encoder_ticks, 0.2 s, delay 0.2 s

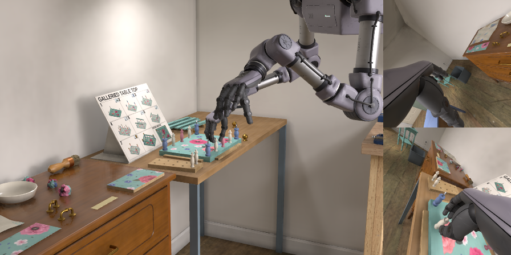R joints -26 31 102 44 -34 -24, 333 -389 75, 7 1 -100, 94 35 7, 24, tips 15 27 124, 22 67 126, 5 66 125, -11 40 64, -27 37 58. L joints 0 8 130 155 87 -164, 466 288 316, 12 34 -93, -88 -40 -26, 96, tips 15 12 123, 26 -105 124, 5 -106 125, -16 -106 122, -40 -102 103. Torso joints 667. Base. Camera 866 1571 604, -21 -95 -23, -98 22 -1
1748,2397,3204,2550,1657,1772,24,15,27,124,22,67,126,5,66,125,-11,40,64,-27,37,58,2049,2139,3527,3811,3036,181,96,15,12,123,26,-105,124,5,-106,125,-16,-106,122,-40,-102,103,667,0,0,2048

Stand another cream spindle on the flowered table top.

1770,2378,3311,2448,1535,1884,25,15,27,124,23,67,126,5,66,125,-11,40,66,-27,38,59,2049,2141,3527,3812,3037,182,96,15,12,123,26,-105,124,5,-106,125,-16,-106,122,-40,-102,103,667,0,0,2048
